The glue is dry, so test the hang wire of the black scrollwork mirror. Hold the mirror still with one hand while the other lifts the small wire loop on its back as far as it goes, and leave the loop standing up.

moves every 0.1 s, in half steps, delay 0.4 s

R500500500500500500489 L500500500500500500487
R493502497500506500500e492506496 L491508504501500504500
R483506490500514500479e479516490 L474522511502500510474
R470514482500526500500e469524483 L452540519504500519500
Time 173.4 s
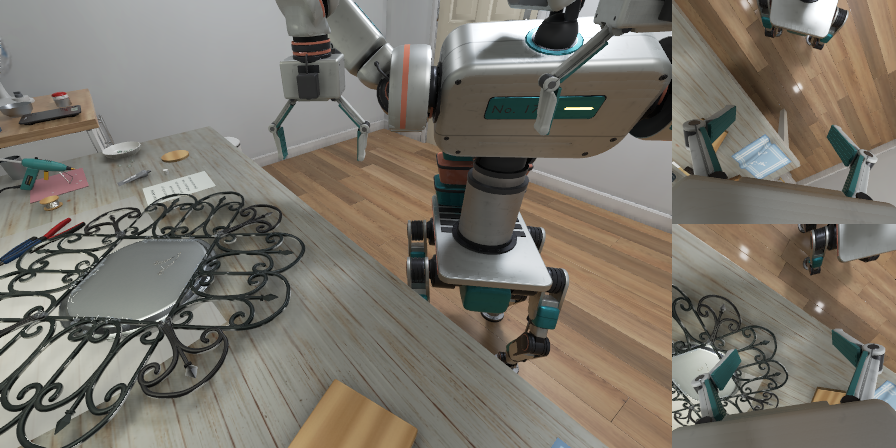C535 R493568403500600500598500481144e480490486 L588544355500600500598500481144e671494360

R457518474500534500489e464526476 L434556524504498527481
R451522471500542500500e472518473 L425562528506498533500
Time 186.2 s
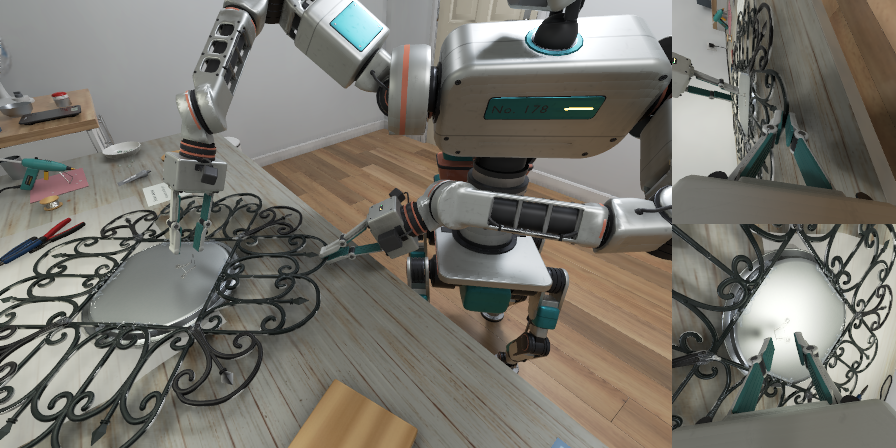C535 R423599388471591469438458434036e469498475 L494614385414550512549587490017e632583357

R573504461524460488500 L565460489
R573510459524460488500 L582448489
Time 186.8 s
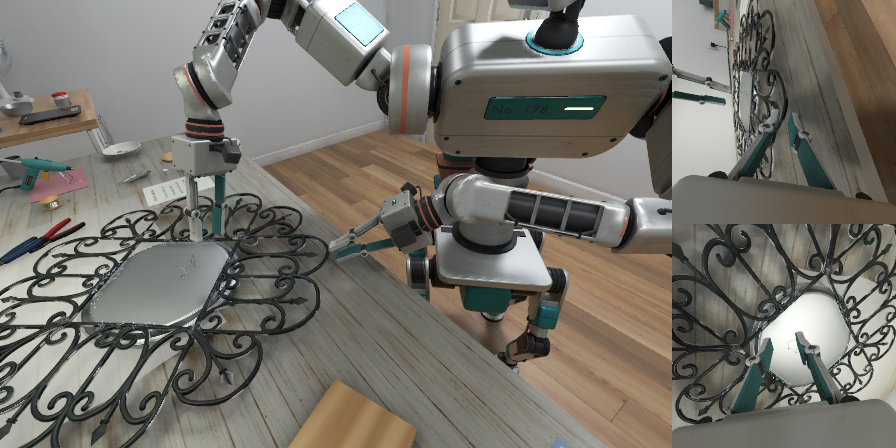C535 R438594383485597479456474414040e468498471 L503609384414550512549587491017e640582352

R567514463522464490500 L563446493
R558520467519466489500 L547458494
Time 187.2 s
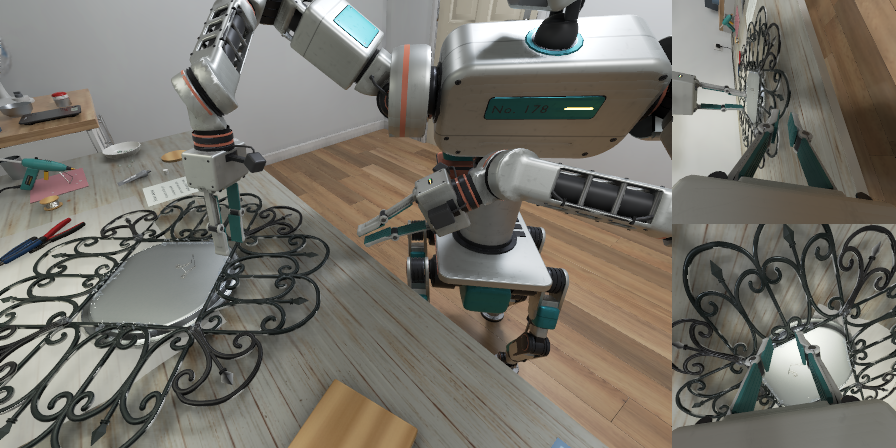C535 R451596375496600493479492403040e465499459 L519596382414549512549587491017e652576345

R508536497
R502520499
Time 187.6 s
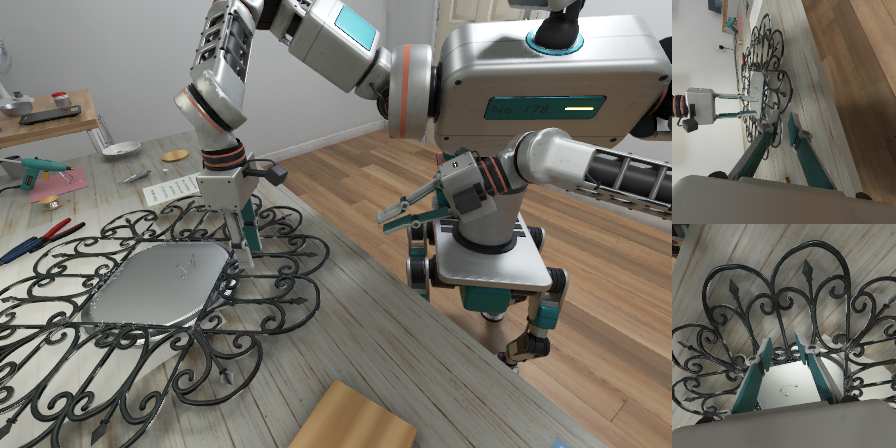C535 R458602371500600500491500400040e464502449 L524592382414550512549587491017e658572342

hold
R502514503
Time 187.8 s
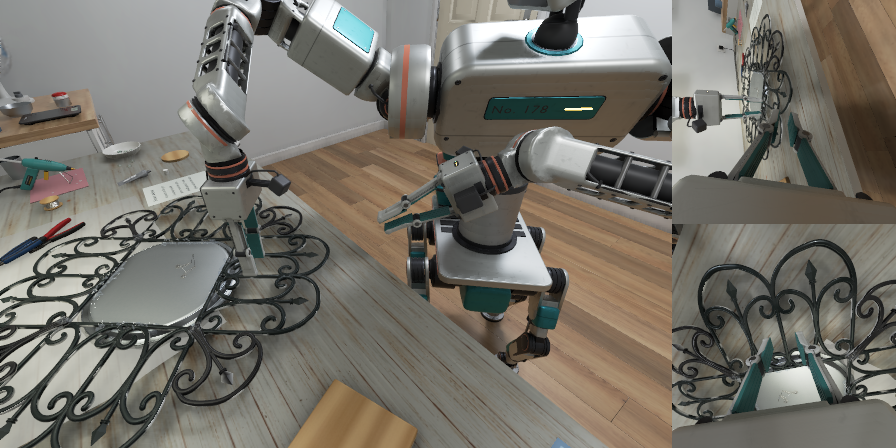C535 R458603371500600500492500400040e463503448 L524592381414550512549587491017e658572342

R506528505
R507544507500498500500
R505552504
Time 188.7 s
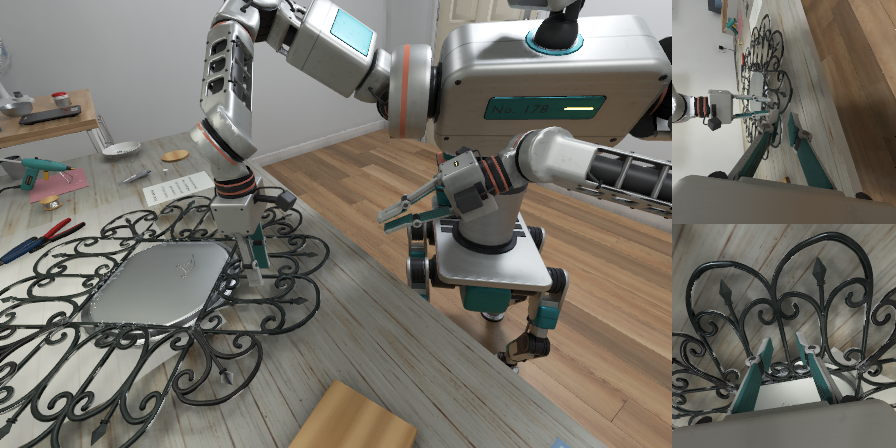C535 R459612372500600500492500400040e461507446 L524592381414550512549587491017e658572342

R500500500500500500460
hold
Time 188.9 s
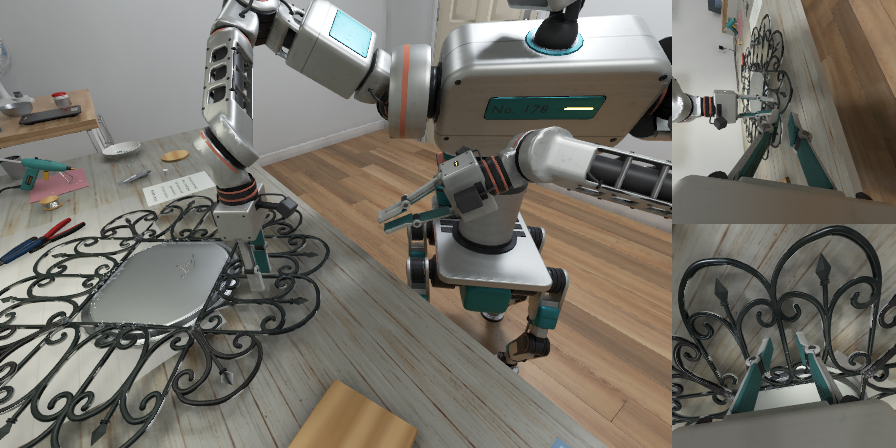C535 R459614372500600500492500400040e461507445 L524592381414550512549587491017e658572342

hold
hold
hold
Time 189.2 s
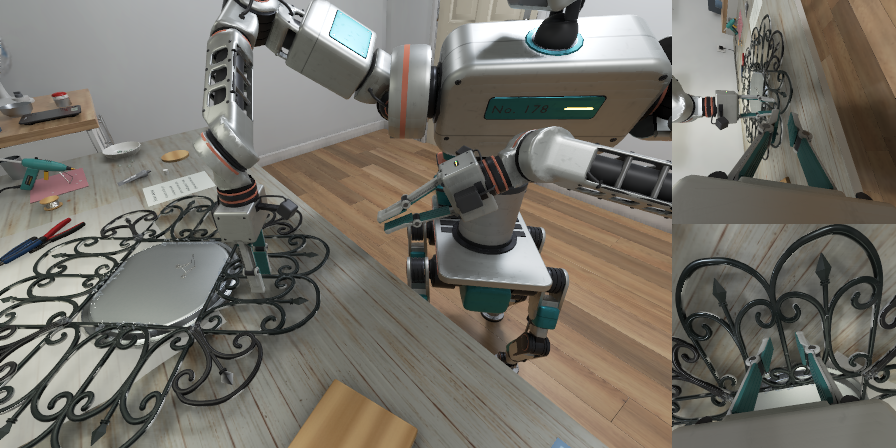C535 R459614372500600500492500400040e461507445 L524592382414550513549587490017e658572342

hold
hold
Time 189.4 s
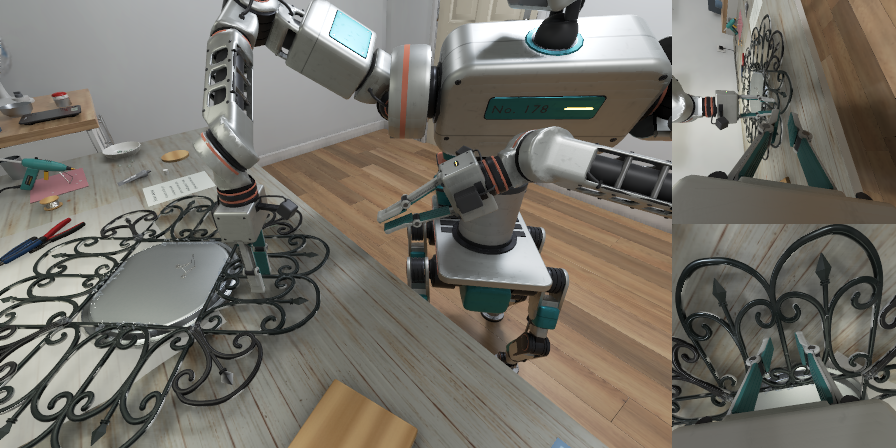C535 R459614372500600500492500400022e461507445 L524592381414550513549587491017e658572342

hold
R482500505
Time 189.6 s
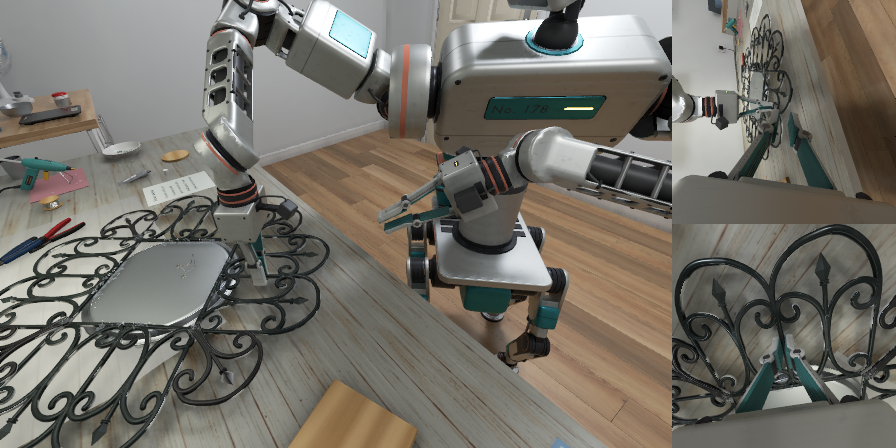C535 R459614372500600500493500400006e461507445 L524592381414550512549587491017e658572342

R464500511
R444500517
R437500517
R441500517
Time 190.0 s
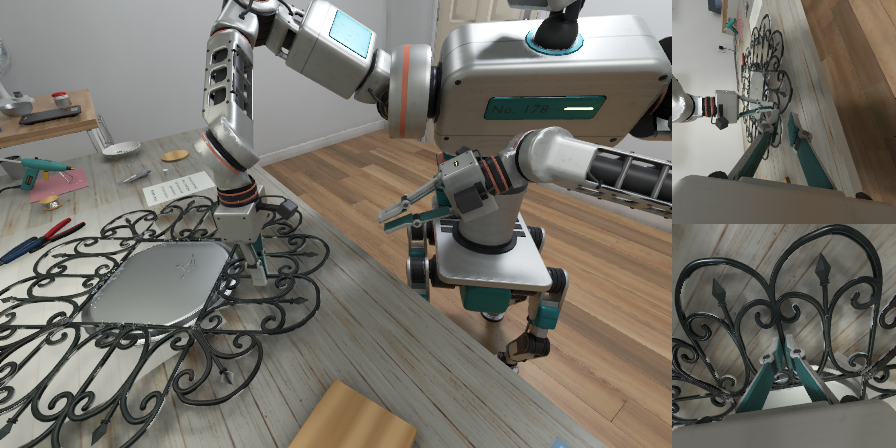C535 R459614372500600500493500400006e461507446 L524592381414550513549587491017e658572342

R451500514
R470500509
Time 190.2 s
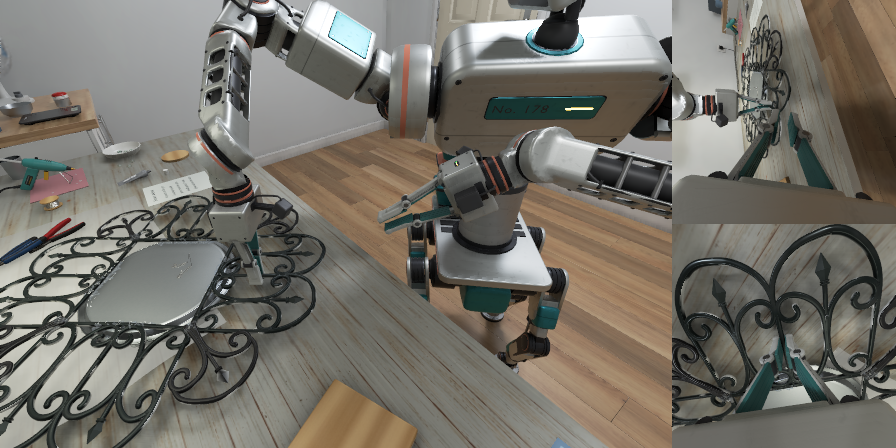C535 R453614374500600500493500400006e459509448 L524592381414550512549587491017e658572342

hold
hold
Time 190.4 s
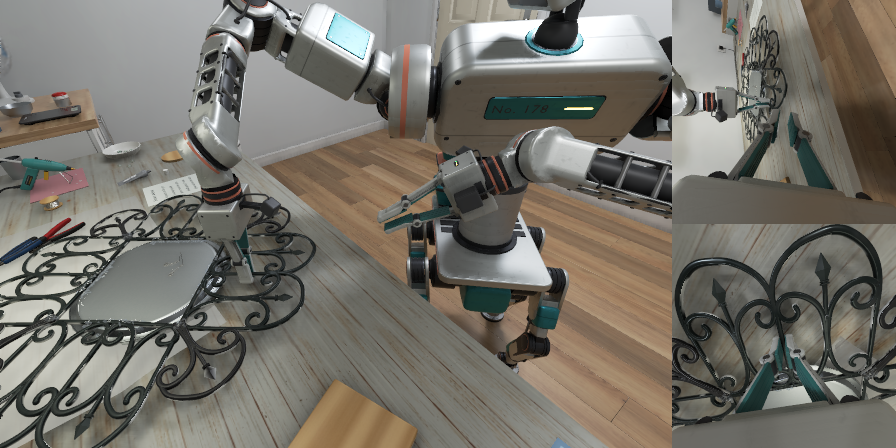C535 R449614375500600500493500400006e458511450 L524592381414550512549587491017e658572342

hold
R500500500500500500540
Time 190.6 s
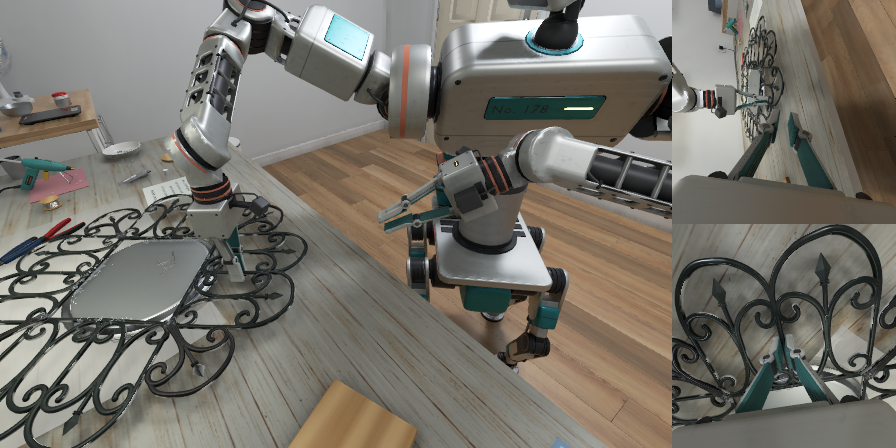C535 R446614376500600500493500400006e458512451 L524592381414550513549587491017e658572342

R500500500500500500540
R500500500500500500540
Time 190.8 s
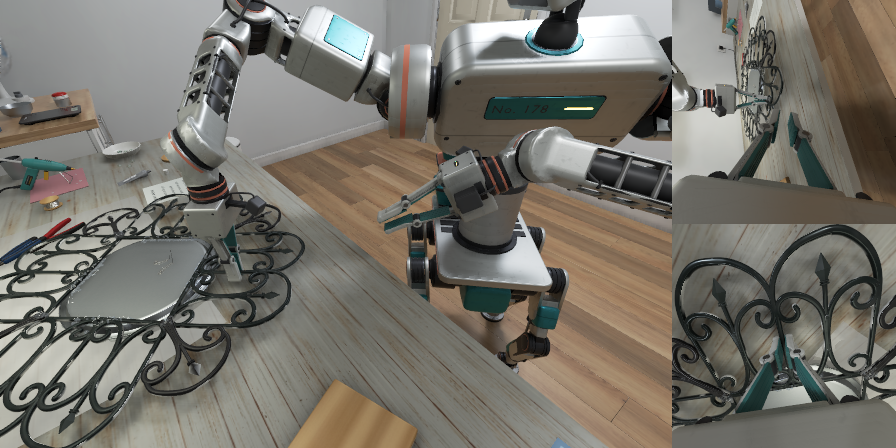C535 R445614376500600500493500400006e458512451 L524592381414550513549587491017e658572342

R500500500500500500540
R500500500500500500530
hold
R500496500
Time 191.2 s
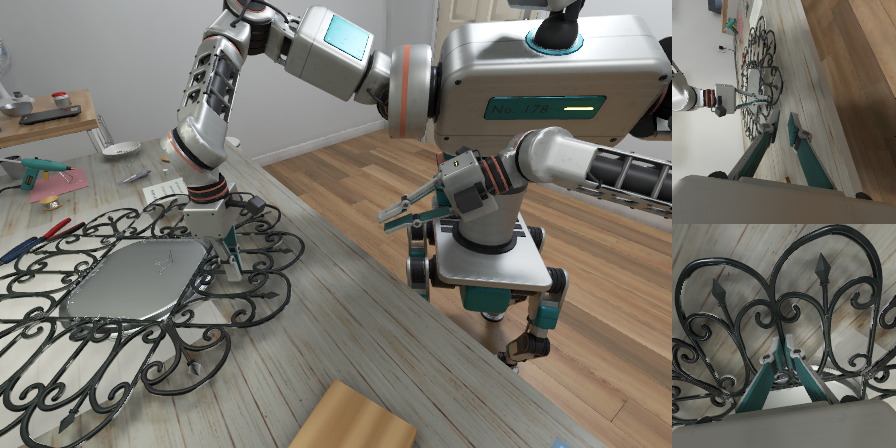C535 R445614376500600500493500400010e458512451 L524592381414550512549587491017e658572342

R500478500
R500456500
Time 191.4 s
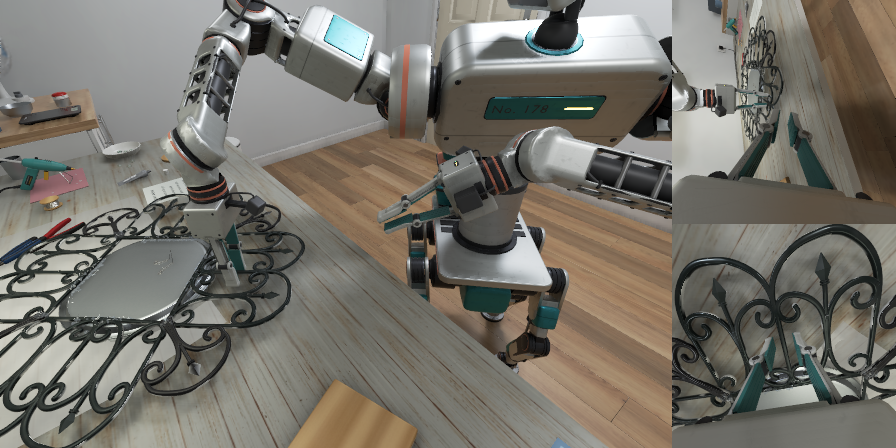C535 R445614376500600500493500400047e458512451 L524592381414550513549587491017e658572342

R501428502
R505410504
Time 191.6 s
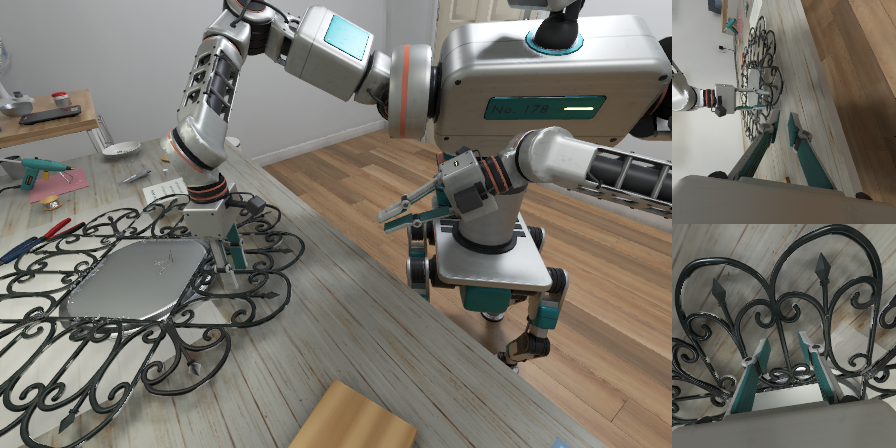C535 R445614376500600500493500400050e458512451 L524592381414550513549587491017e658572342

R512400511
R520400518e530454535
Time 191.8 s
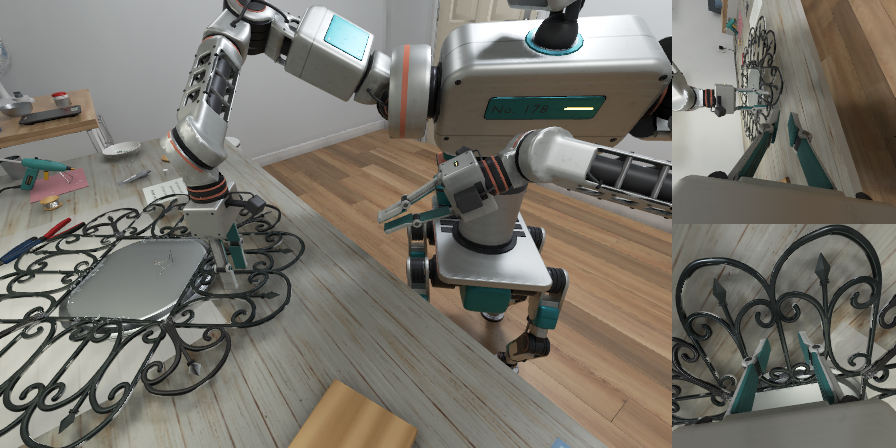C535 R445612376500600500493500400050e458510452 L524592381414550513549587491017e658572342

R528410527e530456540
R531420530e530460540
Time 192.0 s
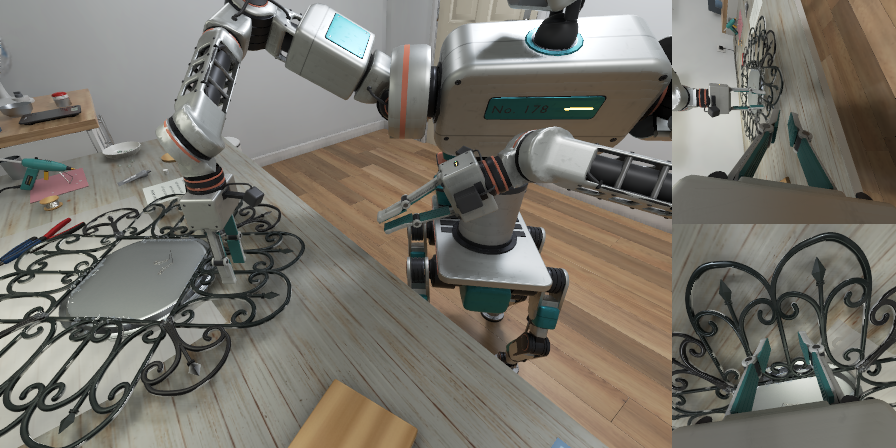C535 R445606376500600499493499400050e460507453 L524592381414550513549587491017e658572342

R528436527e528464534
R523450523e523474526
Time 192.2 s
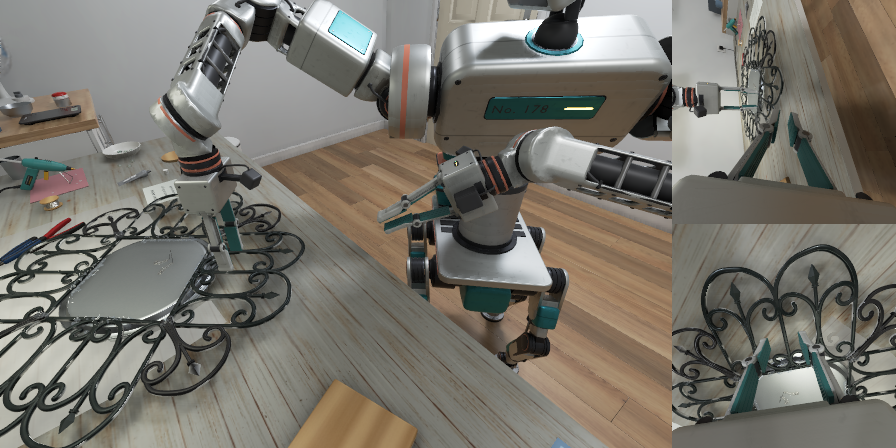C535 R446598377500600499493499400050e463503456 L524592381414550513549587491017e658572342

R515472514
R507488507
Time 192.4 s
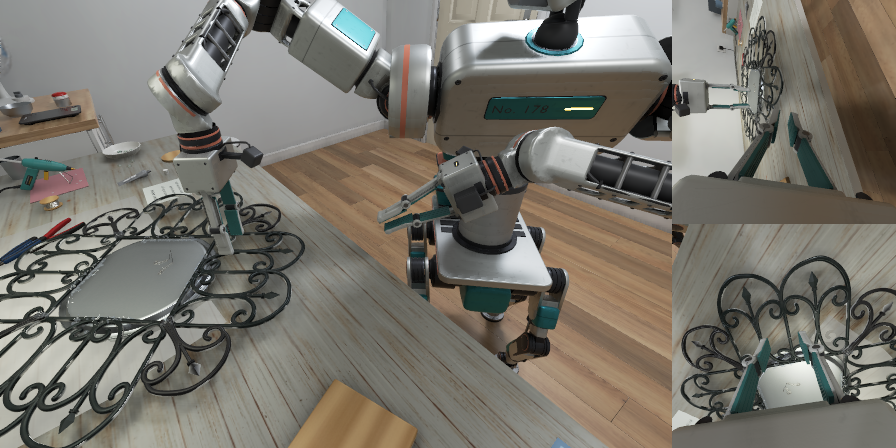C535 R450588380500600499493499400050e465499460 L524592381414550513549587491017e658572342

hold
hold
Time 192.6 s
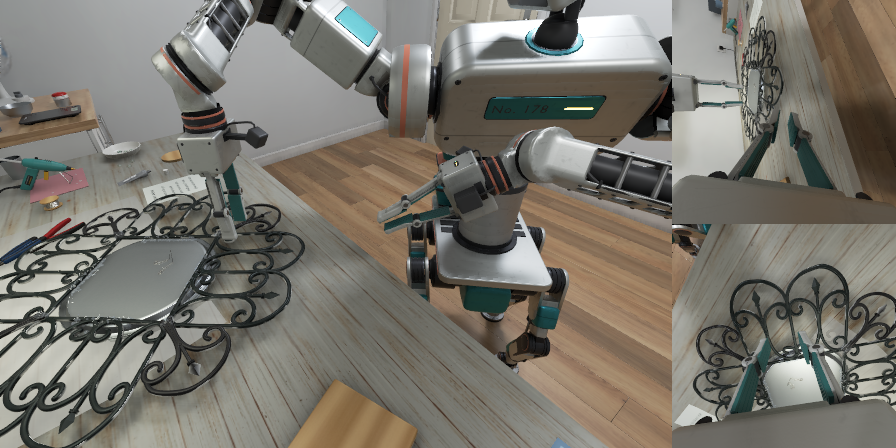C535 R451584382500600499493499400050e468497463 L524592382414550513549587491017e658572342

hold
hold
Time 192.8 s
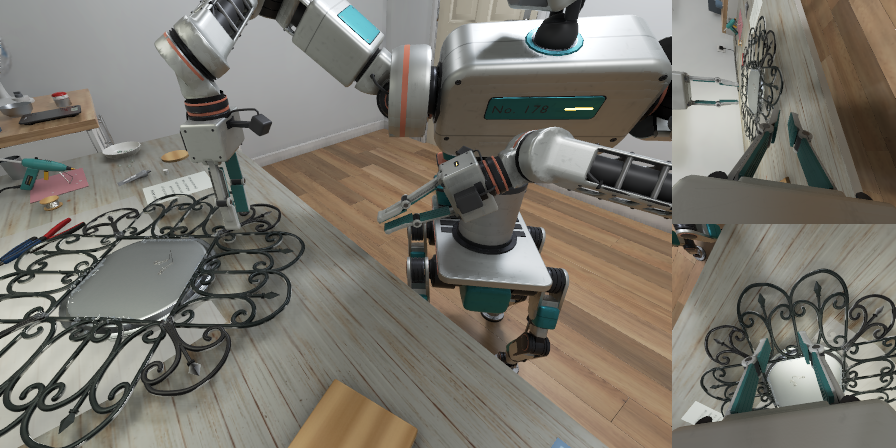C535 R453582383500600499493499400050e468496464 L524592381414550513549587491017e658572342

hold
hold
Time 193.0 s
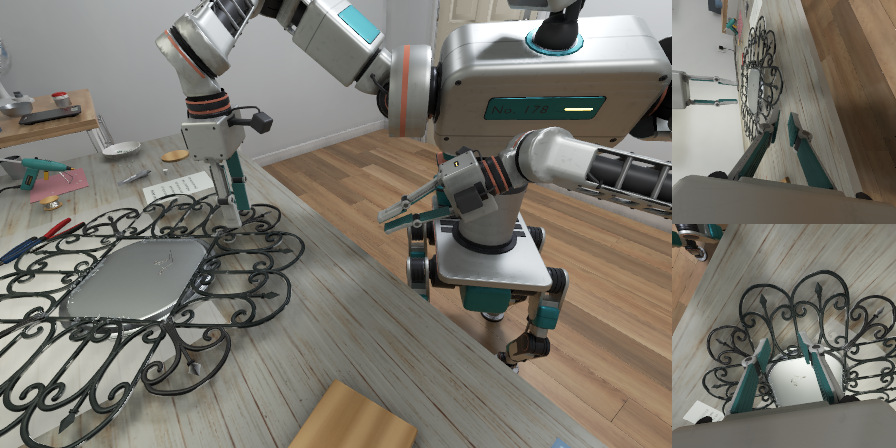C535 R453582383500600500493500400050e468496464 L524592381414550513549587491017e658572342

hold
hold
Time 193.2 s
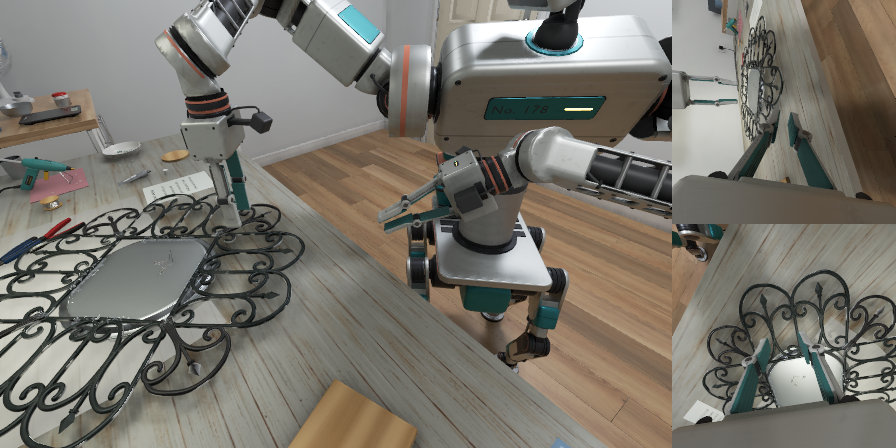C535 R453582383500600500493500400050e468496464 L524592381414550512549587491017e658572342

hold
hold
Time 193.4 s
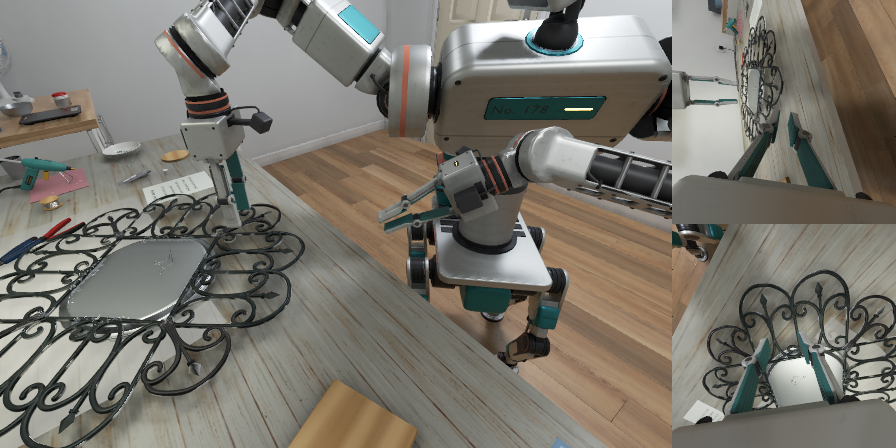C535 R453582383500600500493500400050e468496463 L524592381414550512549587491017e658572342

hold
hold
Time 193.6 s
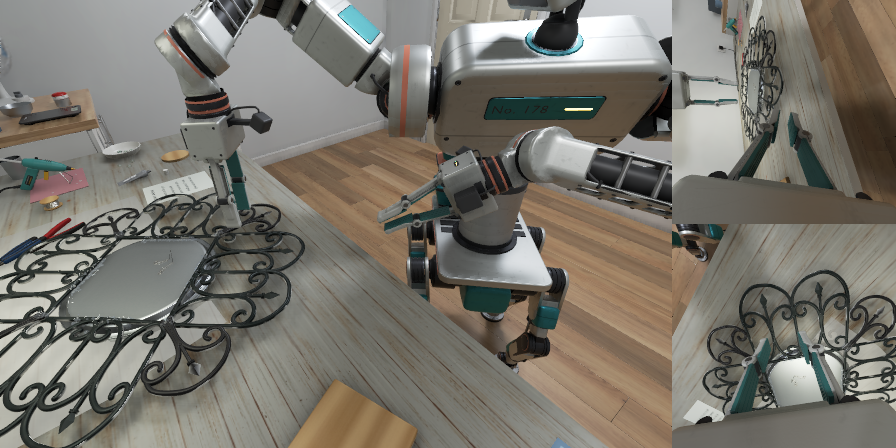C535 R453582383500600500493500400050e468496463 L524592381414550512549587491017e658572342

done
